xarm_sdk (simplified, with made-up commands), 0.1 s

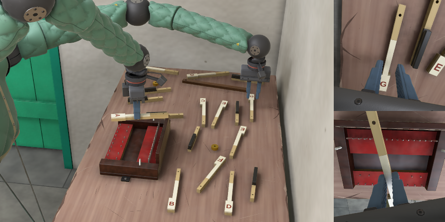R 613 73 149, -1 0 -100, 25 -97 0, 11. L 1008 414 60, 0 0 -100, -100 1 0, 24. Base. Camera 892 -1284 1024, -11 84 -53, 99 13 1
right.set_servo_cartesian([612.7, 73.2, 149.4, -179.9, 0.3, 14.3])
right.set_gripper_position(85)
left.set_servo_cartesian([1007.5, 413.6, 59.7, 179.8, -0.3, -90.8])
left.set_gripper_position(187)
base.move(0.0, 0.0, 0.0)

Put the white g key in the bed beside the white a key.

right.set_servo_cartesian([594.6, 63.9, 146.3, -180.0, 0.4, 6.3])
right.set_gripper_position(50)
left.set_servo_cartesian([1007.0, 414.2, 60.1, 179.9, -0.3, -90.8])
base.move(0.0, -0.1, 0.0)
